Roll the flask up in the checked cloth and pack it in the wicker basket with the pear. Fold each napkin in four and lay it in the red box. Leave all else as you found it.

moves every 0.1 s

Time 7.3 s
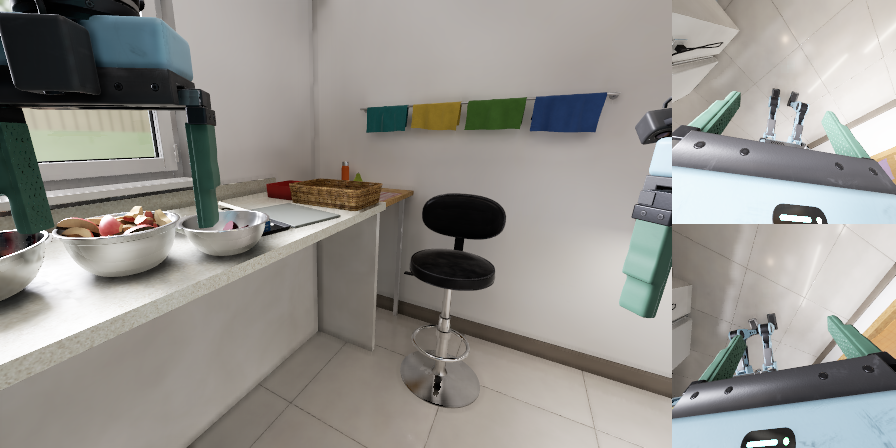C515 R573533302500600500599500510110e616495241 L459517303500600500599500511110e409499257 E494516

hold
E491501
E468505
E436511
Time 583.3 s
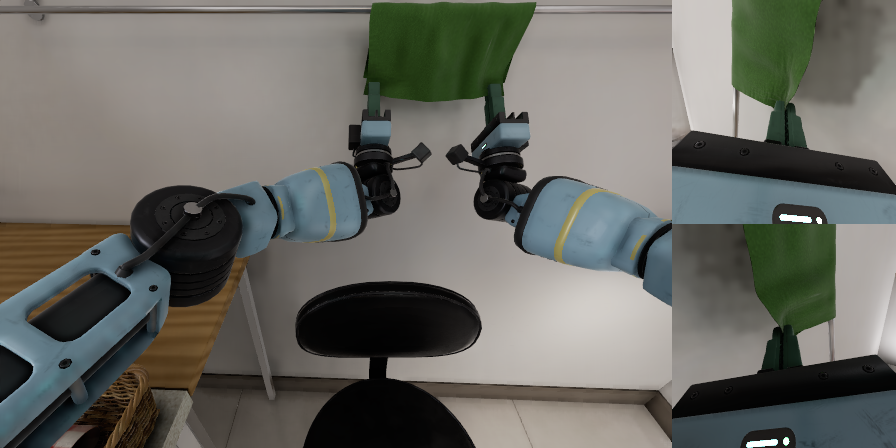C534 R573527398503431573497427432002e589549284 L518528401504432573503573568002e461549309 E510535

hold
hold
hold
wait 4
R500499496499500500500 L500499497499500500500
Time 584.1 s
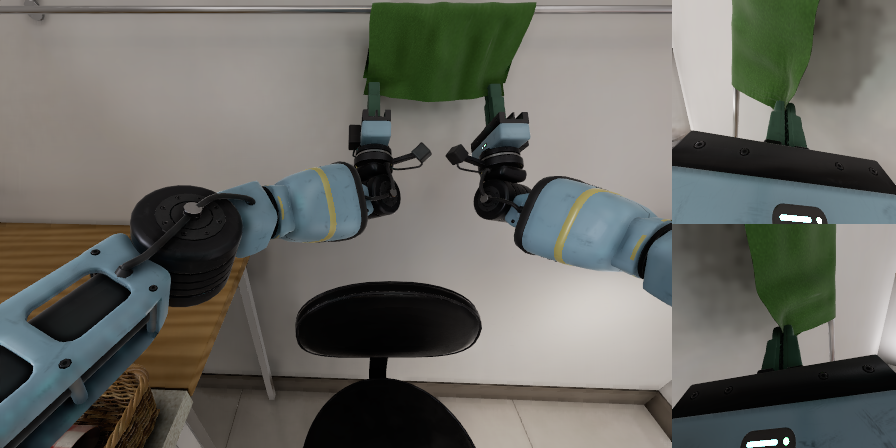C534 R573527398503431573497427432002e589549284 L518528401504432573503573568002e461549309 E510535

R500498492497500500500 L500498492498500500500e490489503
R500496485496500500500 L499495486497500500500e483482504
R499494479494500500500 L499493480495500500500
R499493477493500501500e530482482 L498491478493500500500
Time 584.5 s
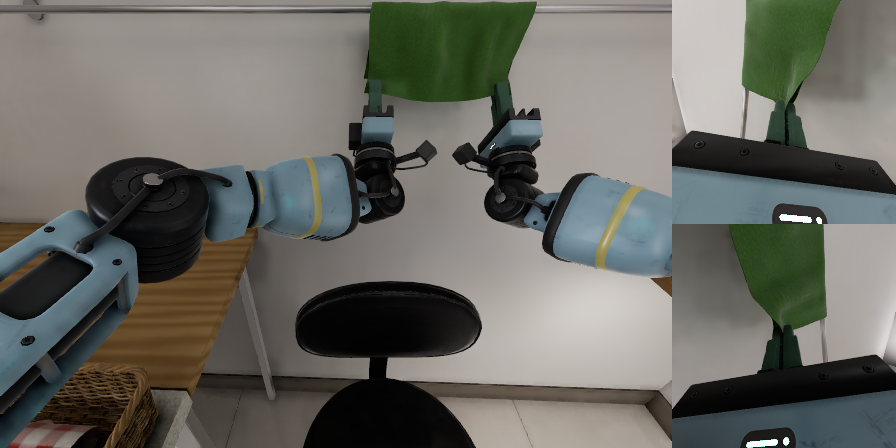C534 R572525390504438578497422438002e599545279 L517526393504437578503578563002e453542310 E510535

R499490477492500501500 L498490478493500500500
R499491478491500500500 L499490479492500500500
R500489478490500500500 L499489479491500500500
R500486479489500500500 L499487479490500500500
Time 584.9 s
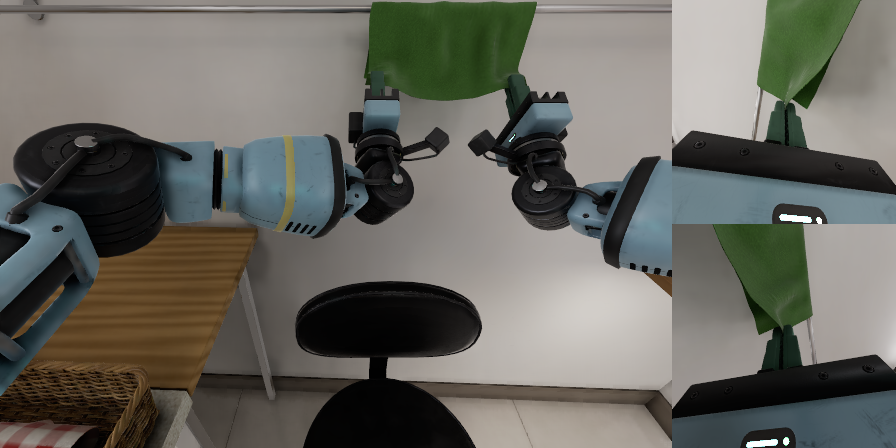C534 R572521380505450586498414450002e610537270 L517521384504448585503585552002e444534311 E510535

R499485480489500500500 L499486480490500500500
R499486480489500500500e514476480 L500487481489500501500e490480496
R500487481488500501500e512474479 L499487481489500501500
R500488481488500501500 L499488481489500500500
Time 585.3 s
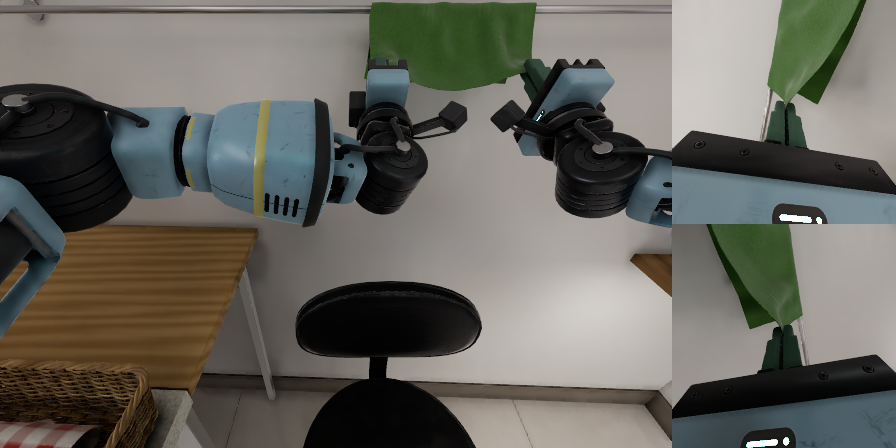C534 R572515371505465594499406465002e617527262 L516516375505462592502593538002e439526309 E510535

R499489481488500500500 L499488482488500500500
R499490482487501500500 L499490483488500501500
R499487481487501501500 L499488483488500501500
R498490481487502501500 L498490484488501500500
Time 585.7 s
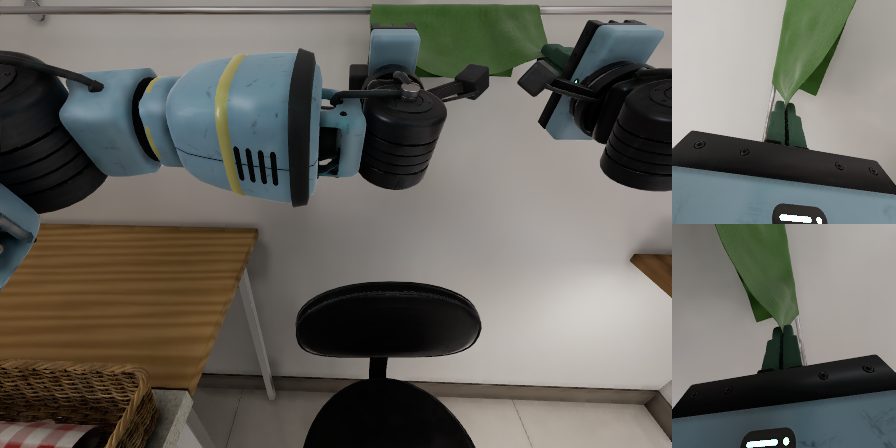C534 R571510363506484598499401484002e620517253 L516511368505480598501598520002e436520307 E510535

R498493481487502501500e499475482 L498490484488502500500
R498496481487502501500 L499493484488502501500
R498499479487502501500e501486485 L499495484488501501500
R498503478487502501500e503493488 L498500483488501501500
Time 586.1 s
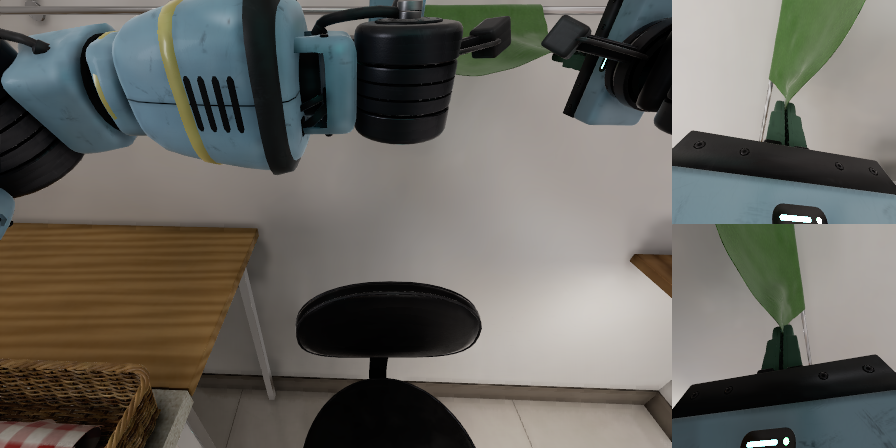C534 R570509354509503600500400503002e620509246 L515508360508498600500600502002e434515306 E510535

R497505477487502501500e504498491 L498503482488502501500
R495506475487502501500e503499494 L496505480488502501500
R495509475487503501500e503501496 L496507479488502501500
R495509477488503502500e501501499 L496506480488502501500
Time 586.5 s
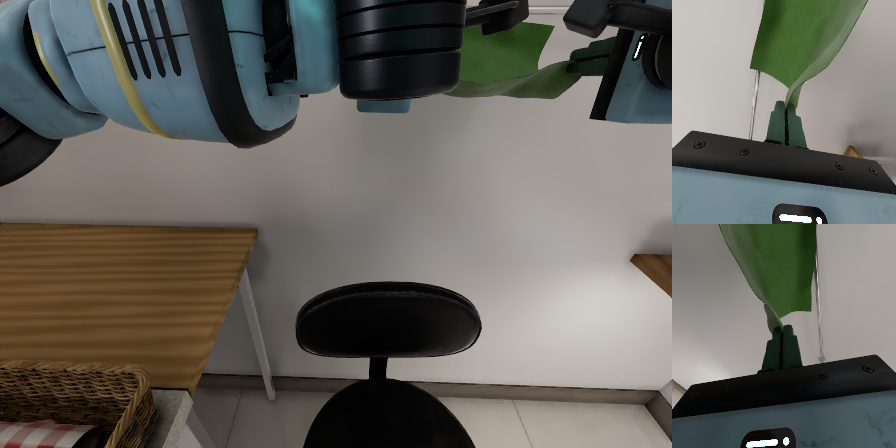C534 R568512343512522597502402522002e621508242 L513511351511517598498599483002e431513304 E510535

R493510480488503502500e498500503 L495509483488503501500
R491508482489504501500e495498507 L494507488489503501500
R487510485490505501500 L492510493489503502500
R483510487491505502500 L488511497489504502500
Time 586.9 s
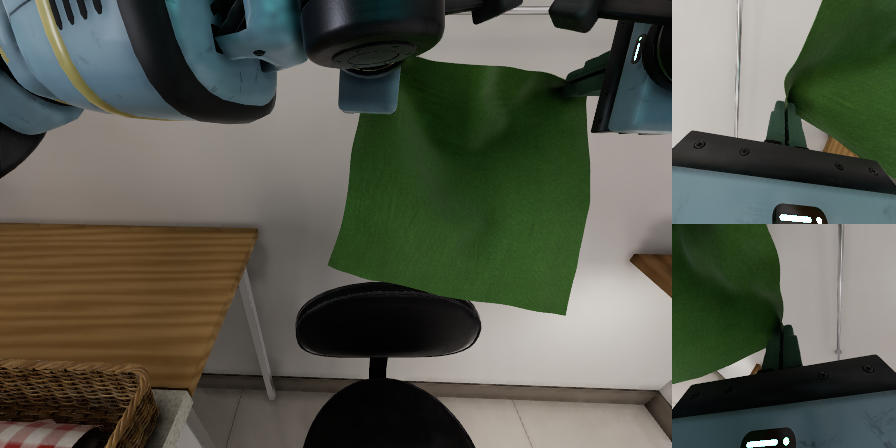C534 R564515336517536592506407535002e619507245 L511514347515531594495595469002e428513304 E510535

R478510488491506502500 L483512500489506502500
R475510489491506502500 L478512501490507502500
R473510490492506502500e476494522 L474512501490507502500
R472510492493506502500e474497524 L473512501491507502500e466509495
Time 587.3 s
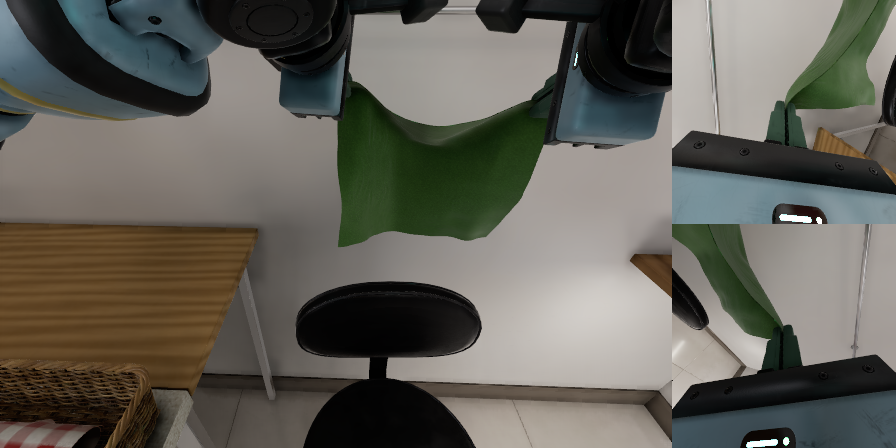C534 R552520330524549584514413547002e610502252 L500520347523548585487588454002e416517304 E510535

R474510496494507502500 L473511502492507502500
R475507498495506501500 L475508502494507502500
R475506499496506501500 L477507503495506501500
R476506500497506501500 L478507504496506501500
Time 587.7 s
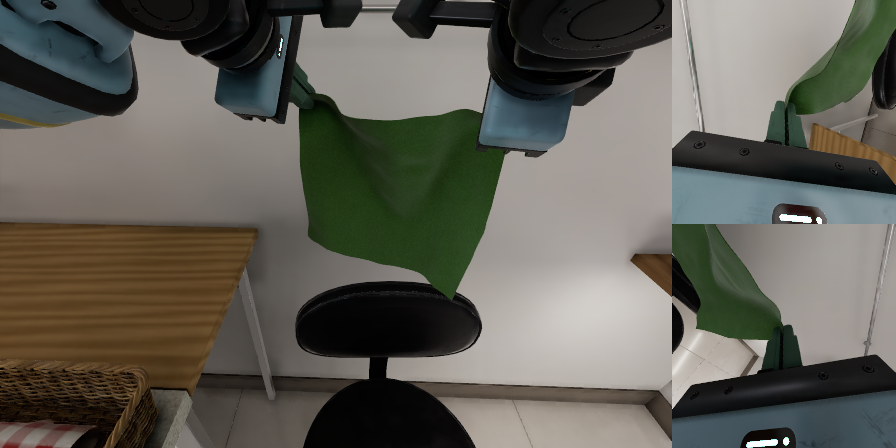C534 R540523329531556577520417552002e598499260 L489523348530555578480583448002e403521301 E510535

R476506500497506502500e472492511 L478507506496506502500
R475506500496506502500e469489508 L478506509496506502500
R475505501496506501500e468491508 L479506511497506501500
R474506501497506501500e467495509 L479506512497506501500
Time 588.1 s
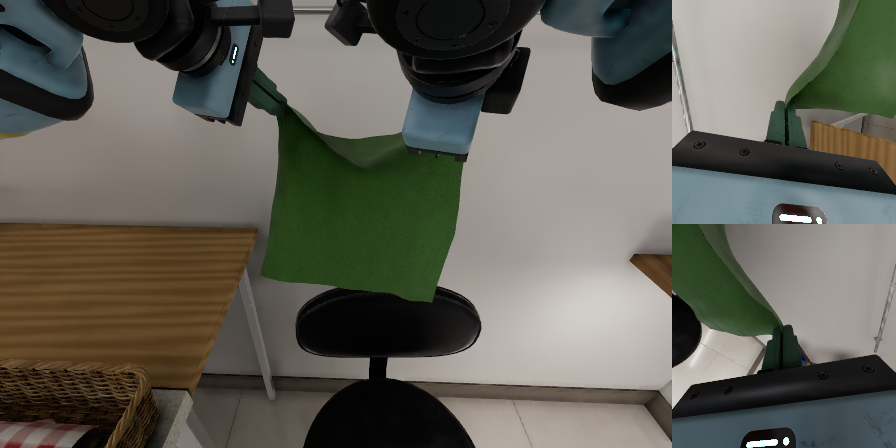C534 R529526330536560571527420554002e584496265 L480526352536560572473580446002e393527298 E510535

R474505502498506501500 L479505514497506501500
R474504502498506502500 L479504515497506502500
R474504502498505502500 L479503516498506502500
R475503503498505501500 L480503516499506501500
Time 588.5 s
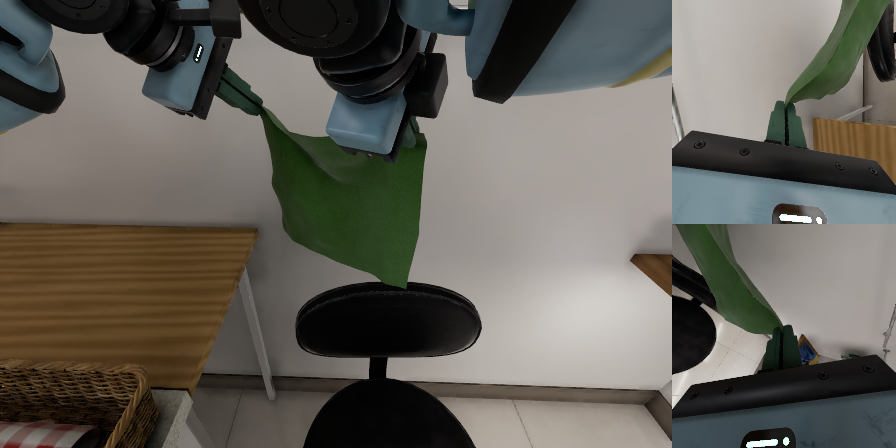C534 R518528331541563566533423554002e570496269 L470528359541564565466577446002e387531296 E510535

R476502503499505501500 L482503516499505501500
R482501503500504501500 L486501513499504501500
R489501502500503500500 L492501508500503500500
hold
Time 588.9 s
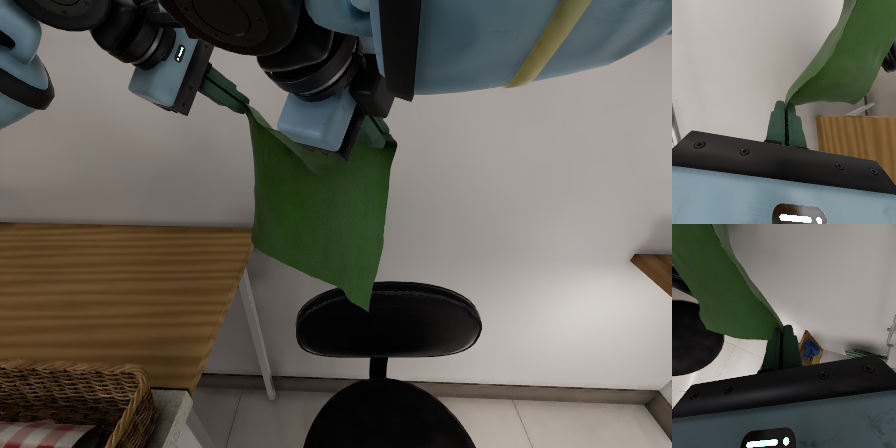C534 R511529332544564563537423553002e560497271 L465529363544564563463577448002e385533294 E510535

L500499501
L500499500
R500500500
hold
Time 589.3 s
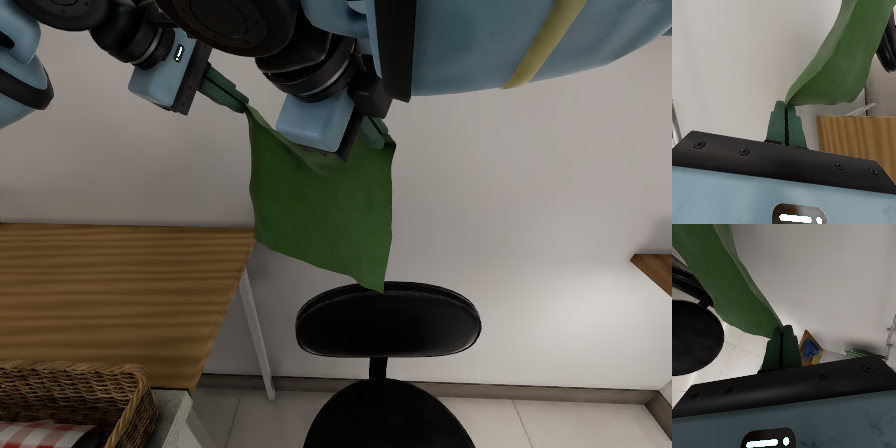C534 R511529332544564563537423553002e559497271 L465528364544564563463577448002e385533294 E510535

hold
B500500503
B501502512
B502504525
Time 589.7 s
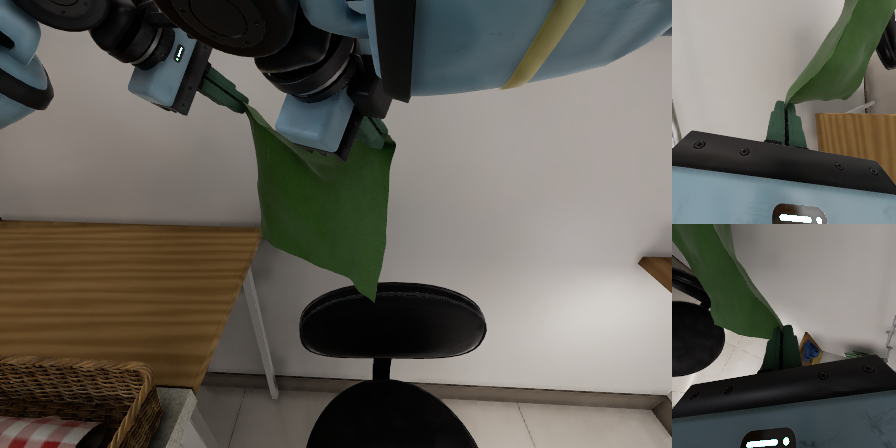C534 R511529332544564563537423553002e559497271 L465528364544564563463577448002e385533295 E510535

B502505539
B503507551
B503508560
B503509567
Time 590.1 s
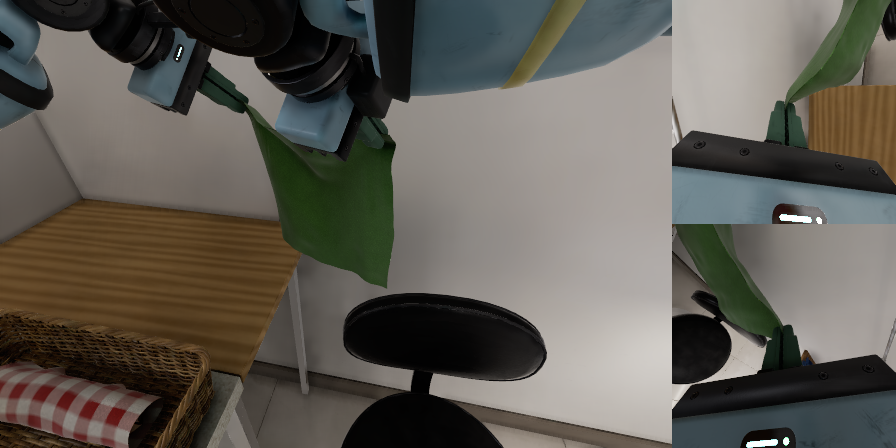C534 R511529332544564563537423553002e559497271 L465528364544564563463577448002e385533294 E510535

B504510571
B504510573
B504510572
B504509567
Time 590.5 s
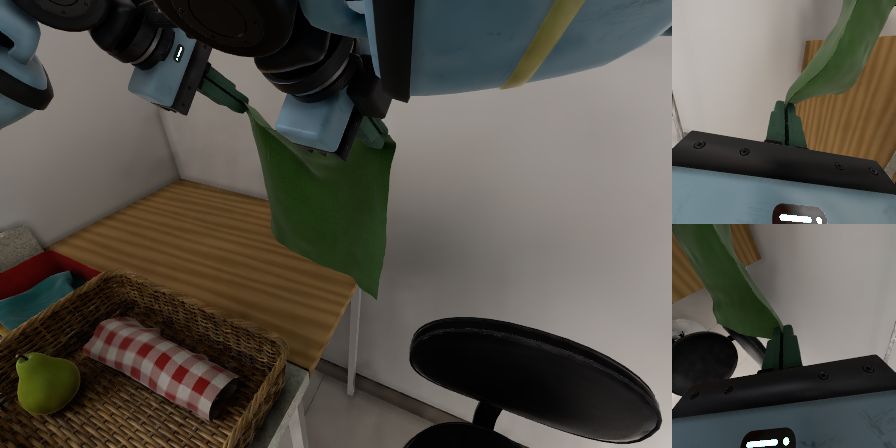C534 R511529332544564563537423553002e559497271 L465529364544564563463577448002e385533294 E510535

B503508559
B502506550
B502505538
B502503525
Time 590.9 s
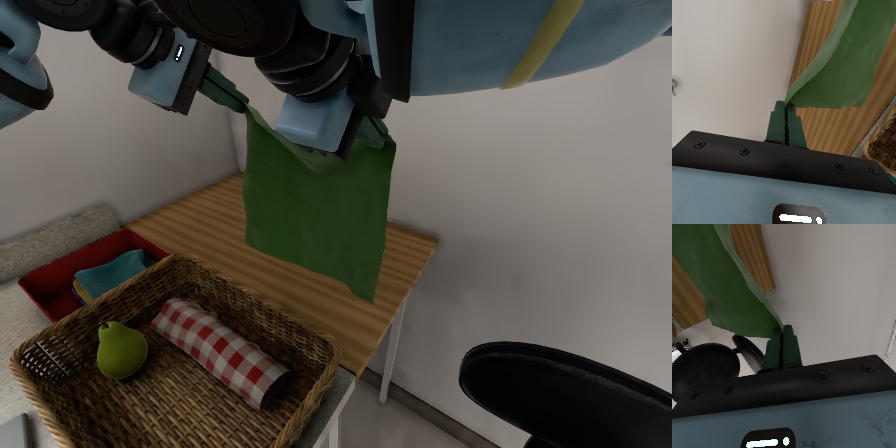C534 R511529332544564563537423552002e560497271 L465528364544564563463577448002e386533295 E510535

B501502512
hold
hold
hold
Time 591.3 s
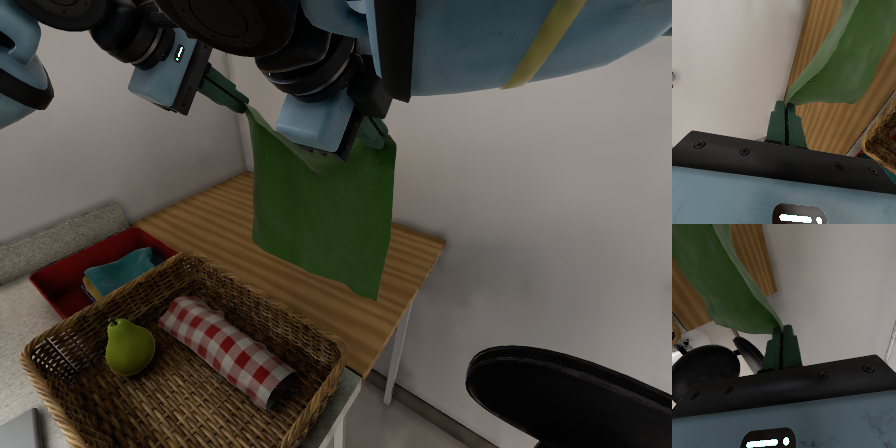C534 R511529332544564563537423552002e559497271 L465529364544564563463577448002e385533294 E510535

hold
hold
hold
R500503501 L500503501
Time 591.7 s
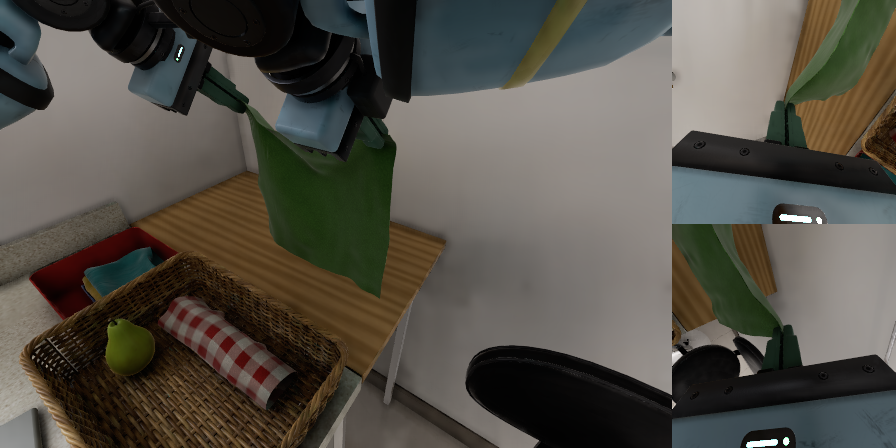C534 R511529332544564563537423553002e559497271 L465529364544564563463577448002e385533294 E510535

R500507501 L500507502
R500512503 L500513503
R501516505501500500500 L501517504
R501519505 L501519505501500499500
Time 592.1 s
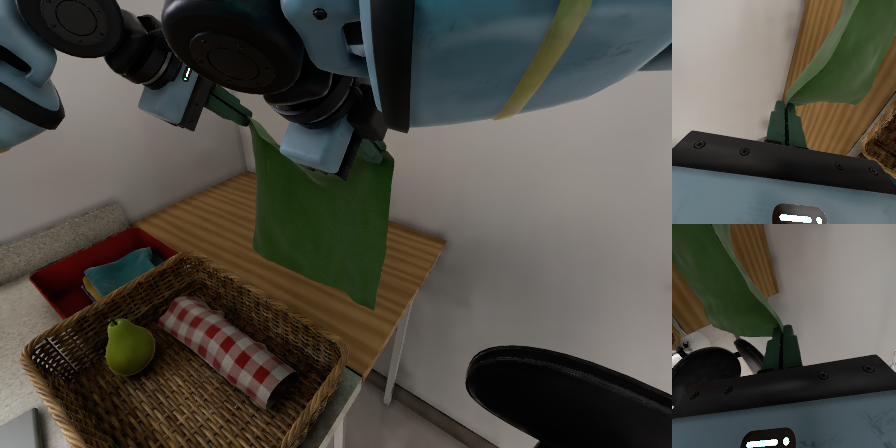C534 R511534333544564563537423552002e560499273 L465534365544564563463577448002e384536294 E510535

R501520505501500499500 L501520506
R501521505 L501520506
R500521505 L500521505
R501521505 L500521505501500500500
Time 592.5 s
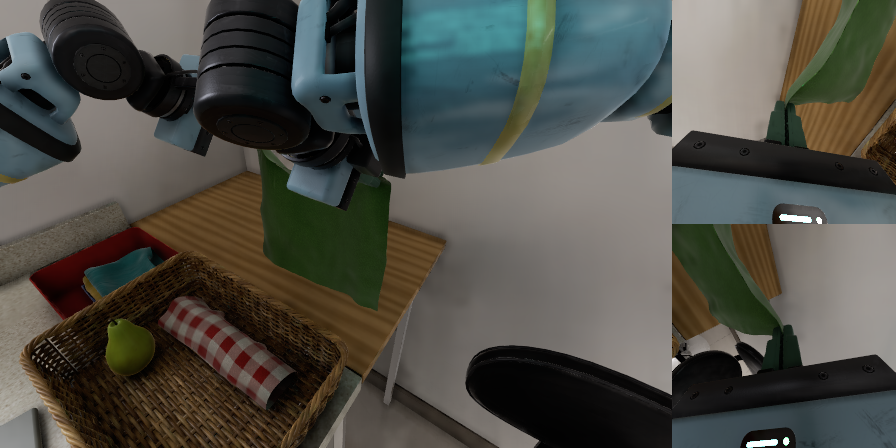C534 R511543335545563564536422551002e560503276 L466543367545563563464578448002e383540294 E510535

R501520505e499506504 L501521505501500499500
R501519505501500499500 L501519505
R500518504 L501517505
R500514503 L500514504501500500500
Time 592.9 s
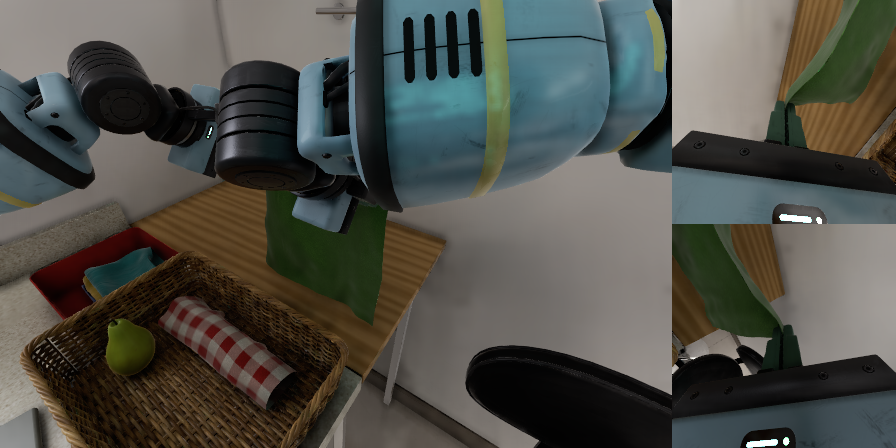C534 R512552338546562564536421550002e559506278 L466552370545562564464579449002e382545294 E510535

R500509502500499500500 L500509503
R500504501
hold
L500500499
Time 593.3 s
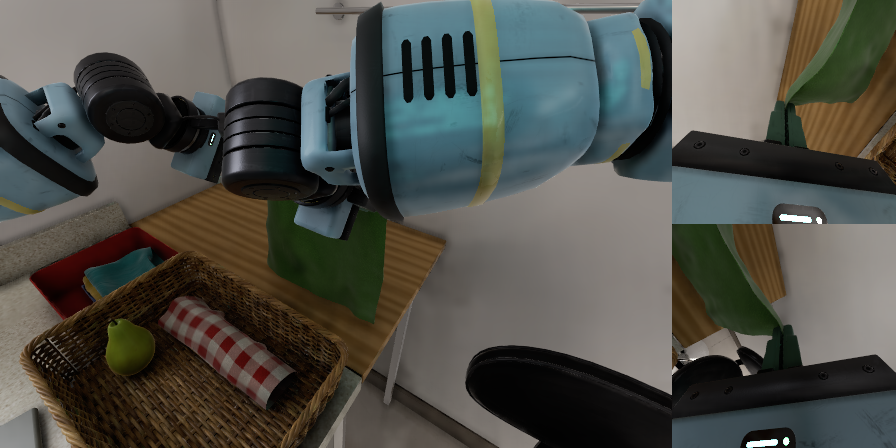C534 R512554338545562565535421550002e559508279 L466553370545561565464579450002e381546294 E510535

hold
hold
hold
hold
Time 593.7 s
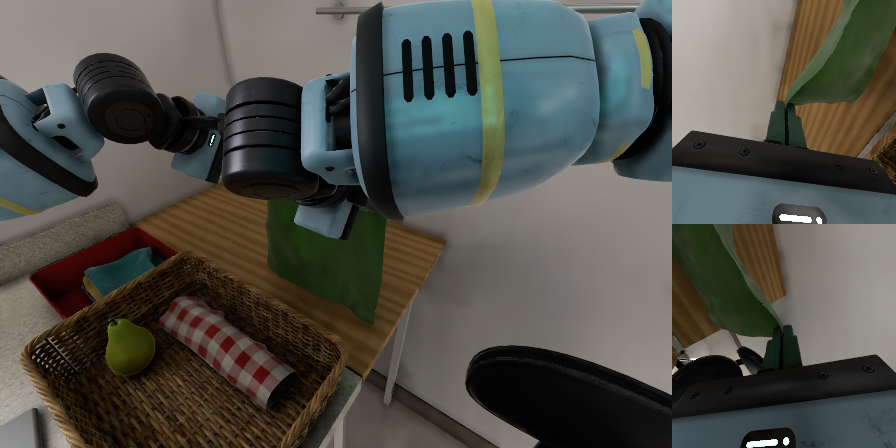C534 R512554338545562565535421551002e559508279 L466554370545562565464579450002e381546294 E510535

hold
hold
hold
hold
R501503501 L501503502
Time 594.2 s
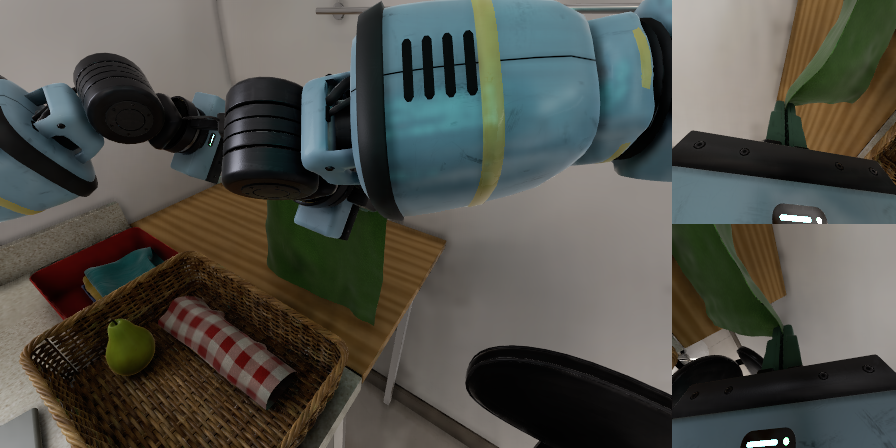C534 R512554338545562565535421550002e559508279 L466554370545561565464579450002e381546294 E510535

R502506503 L502506504
R503511507 L503511507
R505515510 L504515510e505502504
R507517511 L506517512
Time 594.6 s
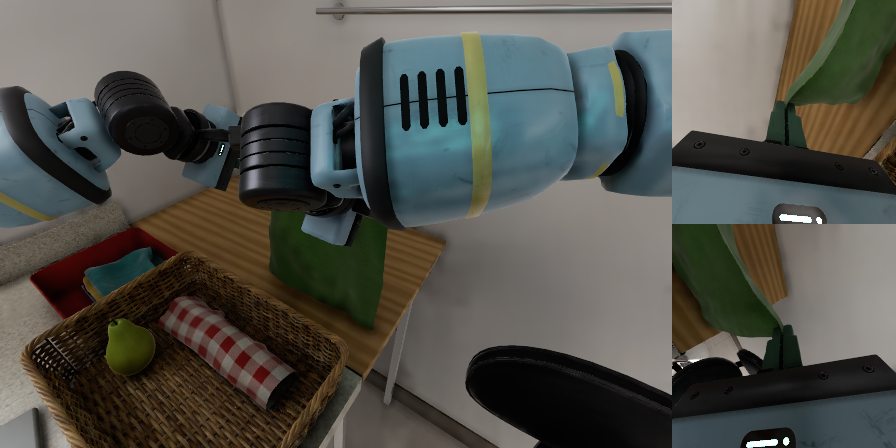C534 R513558341545562564535421551002e560510280 L467558373545562564464579450002e383547295 E510535

R508516512501500499500 L507515513501500499500
R509516512502500499500 L508516513502500498500
R509515513502500499500 L508515513
R509515513502500499500 L508515513502499499500
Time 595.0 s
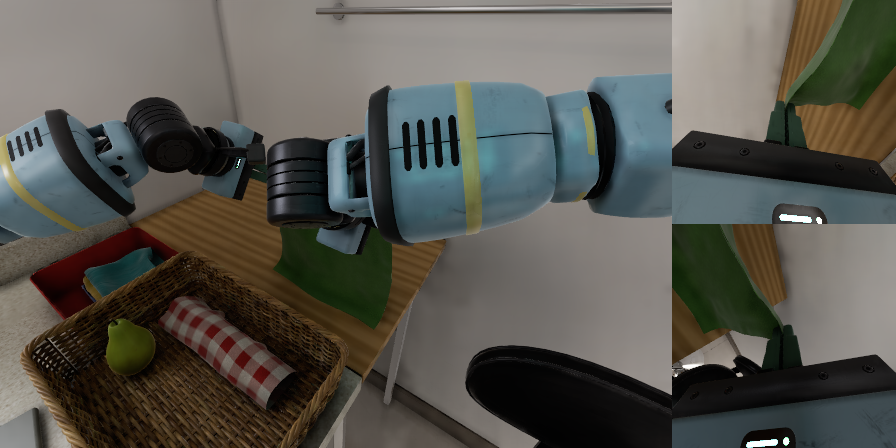C534 R518566347546559566534419548002e561515282 L471566379546559566466581452002e386551297 E510535

R509515513 L509515514
R509515513501500499500 L509516513501500499500
R509515513e501506503 L509515513501500499500
R508515513501499499500 L509515513501500499500
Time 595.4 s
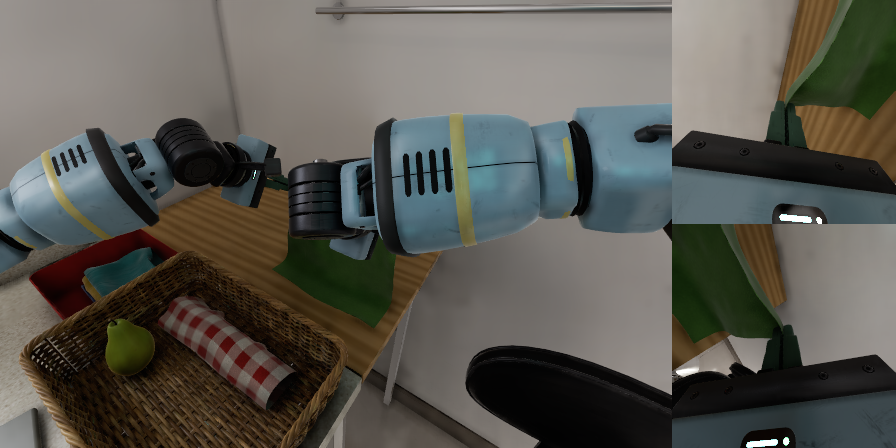C534 R522572353547558567533418547002e562518284 L475573385547558567467582453002e390554300 E510535

R509515512 L508515513501500499500
R510515512501500499500 L509514513
R509516513 L509516513501500500500
R508515513501500500500 L509515513
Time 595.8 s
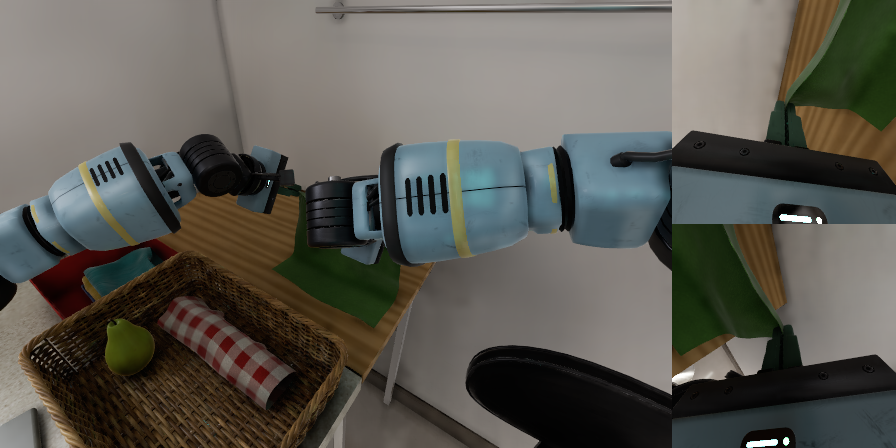C534 R526579358548556567532417546002e563523285 L479579391547557568467582454002e395557302 E510535

R508516513501500500500 L509515513501500499500
R509515513501500499500 L508515513e512504505
R509516512 L508516513501500499500
R509515513501499500500 L509514513
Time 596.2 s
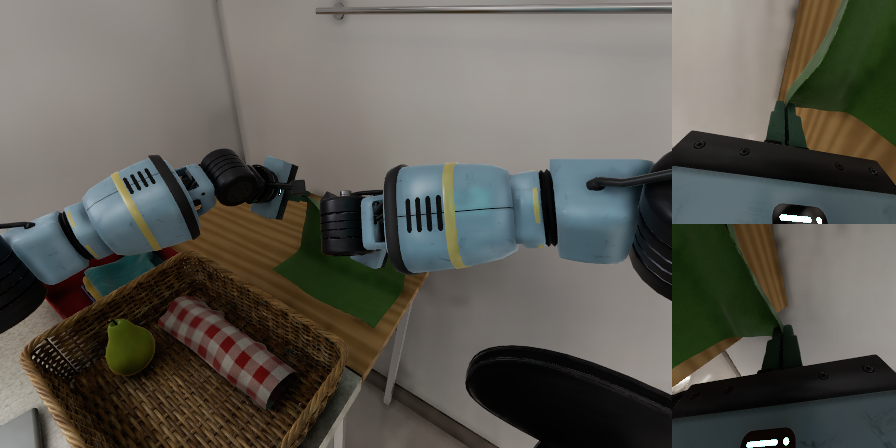C534 R530586364548555568532417545002e564528287 L483586397548555568468583455002e401560305 E510535

R509516513501500500500 L509516513501500499500
R509515513501500499500 L509515513
R508515512 L508516513
R508515512 L508515512501499500500
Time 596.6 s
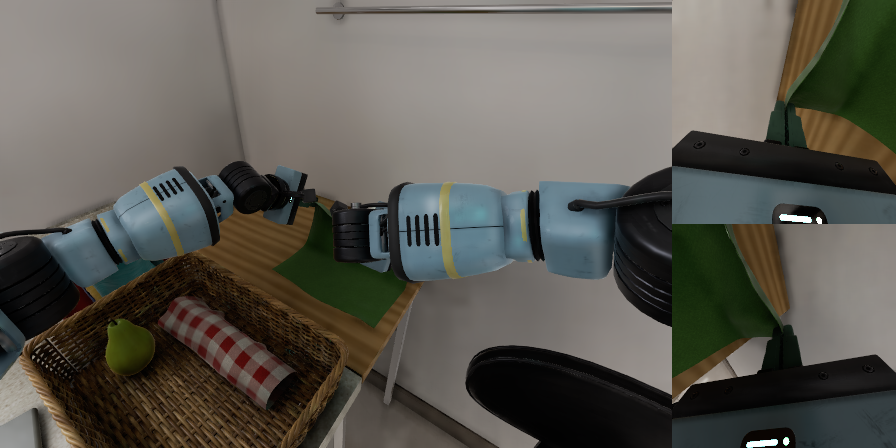C534 R534593370549554569531416544002e564534288 L487593402549554569469584456002e408563307 E510535

R508514511501500500500e497509502 L508514511
R505511508 L506510508501500499500
R503506505 L503506505
L501503503
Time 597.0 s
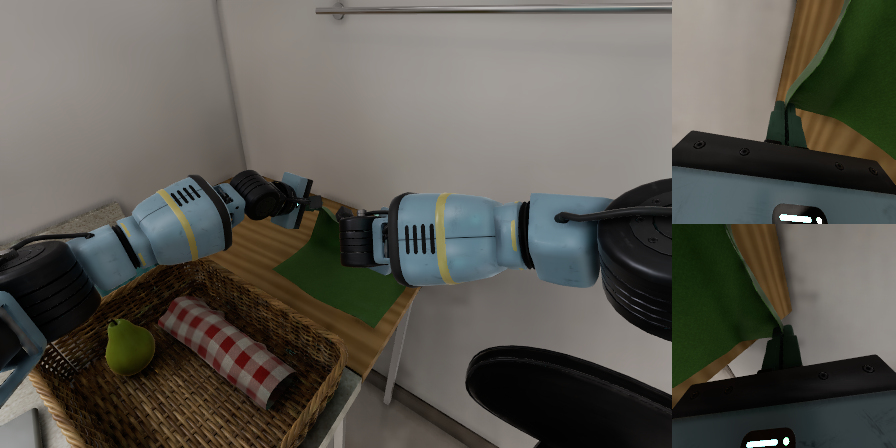C534 R536597373549553569531415544002e563537289 L490597406549553569469585457002e413566308 E510535

hold
R501500500 L500500500
hold
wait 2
R498501498 L498501498499500501500
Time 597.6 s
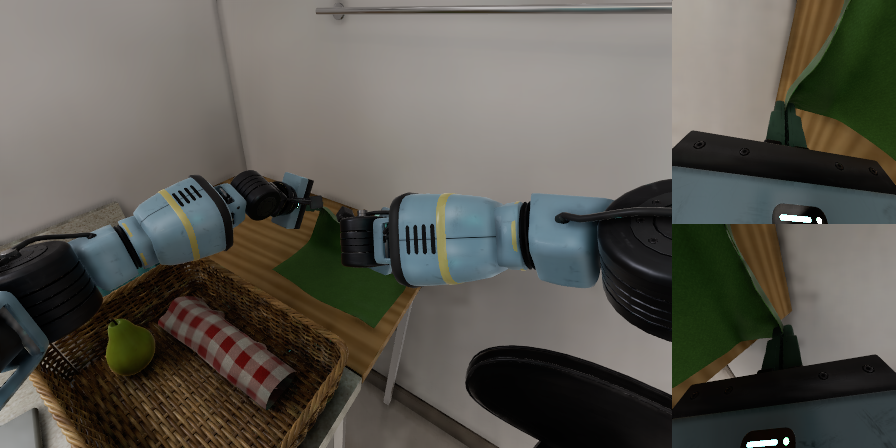C534 R536597373549553569531415543002e563538289 L490598406549553569469585457002e413566308 E510535

R497502495499500500500 L496502495498500501500
R494503491497500502500 L494503492497500502500
R492504488495500503500 L492505489496500503500
R491506487495500503500 L491506487495500503500
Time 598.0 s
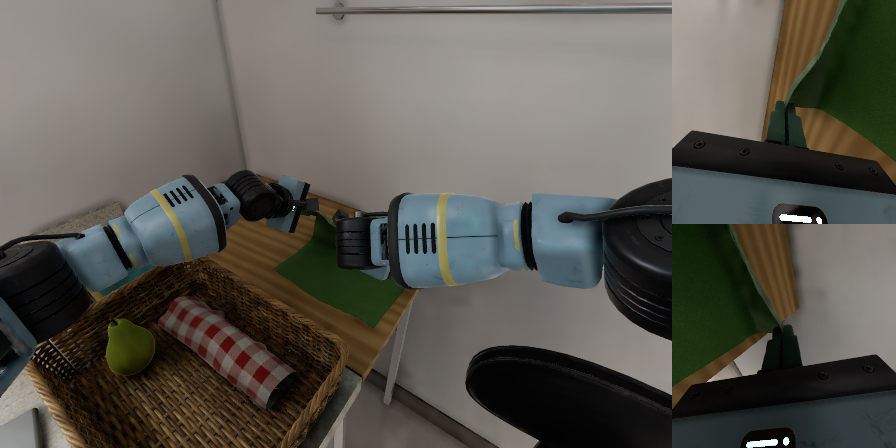C534 R533599369547558566534419548002e564537289 L486599402547558567466581453002e410565308 E510535

R490507486495500504500 L490507486494500504500
R490507485494500504500 L490508487493500504500
R491507485493500504500 L490508487493500504500
R490508486493500504500 L490509486493500505500
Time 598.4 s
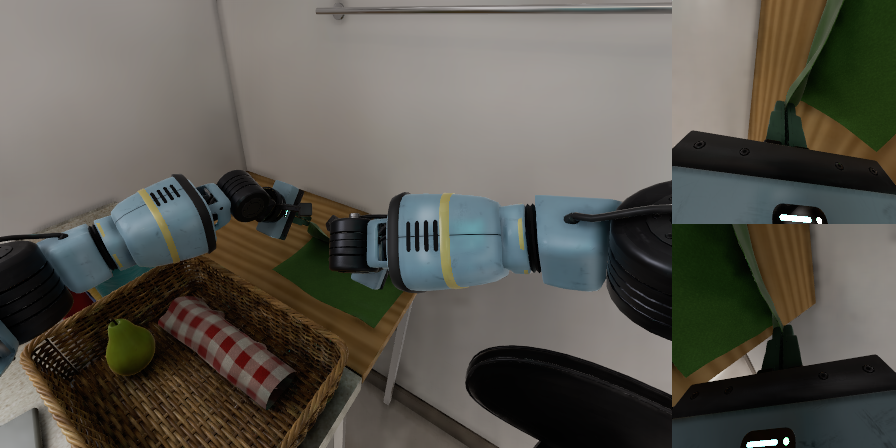C534 R529602362543567561538426555002e565538289 L482603396543567560461574445002e406564306 E510535

R490508486494500504500e500499500 L489508487494500505500
R490508485493500505500e503498499 L489509487493500505500
R490508485493500505500 L490510486492500505500
R491509486492500505500 L490509487492500505500
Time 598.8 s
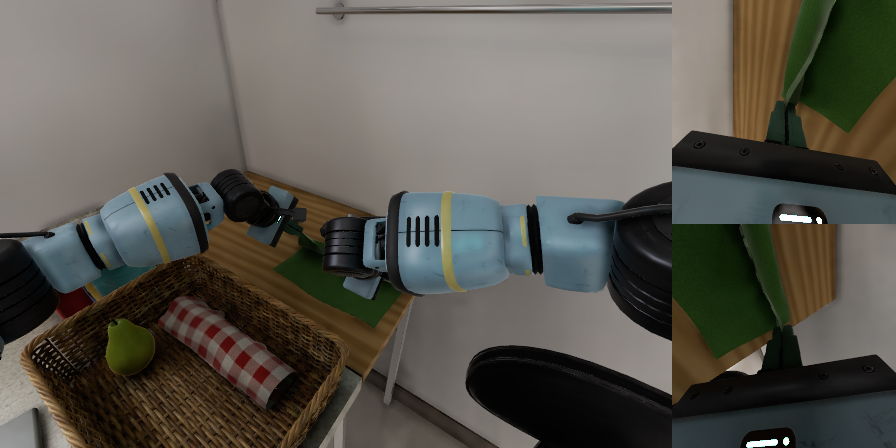C534 R524606356538576554543435562002e565538289 L477607390537577553456564437002e403563306 E510535

R491511486492500505500 L490511487493500505500
R492510487493500505500 L491511488493500505500e497495500
R492511488493500505500 L492512489493500504500
R493512489493500505500 L493512491493500504500
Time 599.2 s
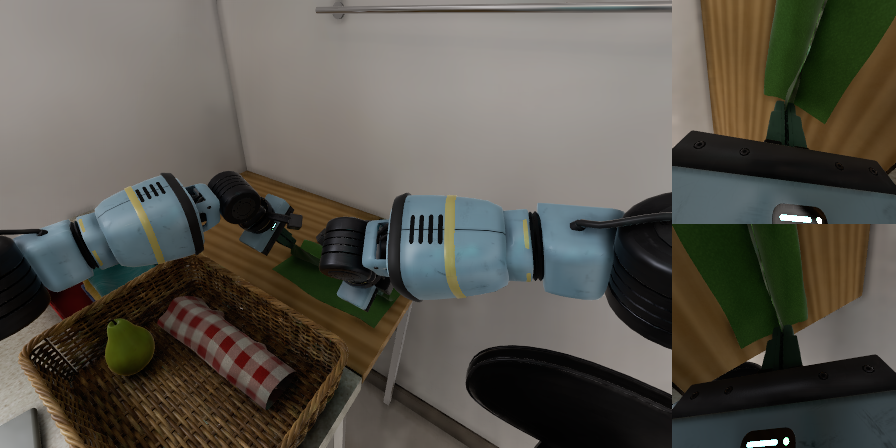C534 R520610350531584545548445569002e567540289 L473611384531584544452554431002e402561305 E510535

R494513491494500505500 L493514491494500504500
R494515492494500504500 L494516492494500504500
R495515493494500504500 L495515493495500504500
R497512495496500503500e499504500 L497511495496500503500
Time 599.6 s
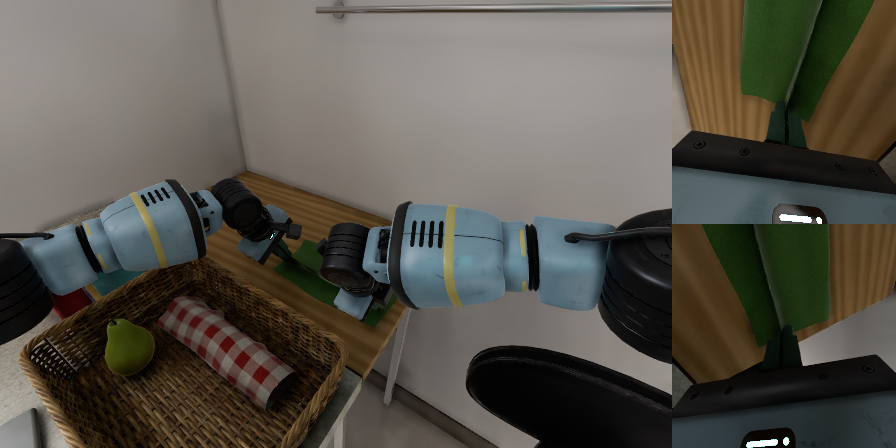C534 R518617347526589537551455573002e567544289 L471618381526589537449546427002e402563305 E510535

R499508497498500502500e499501500 L498507497497500502500
R499503498499500501500e498502501 L499503499
R500502499
hold
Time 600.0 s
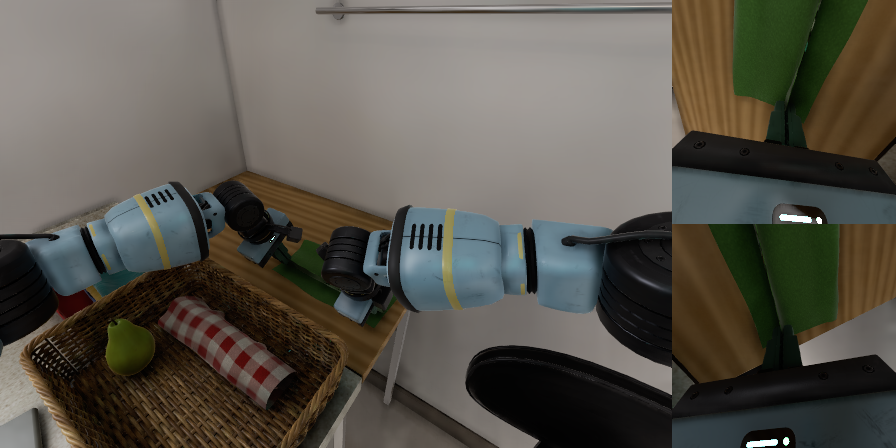C534 R518618346525590536552456573002e567545289 L470619381525590536448544426002e403563305 E510535

hold
R500499500498500501512 L500500500499500501512
R500500500496500502526 L500500500497500502526
R499501499495500504500 L499501499494500504500
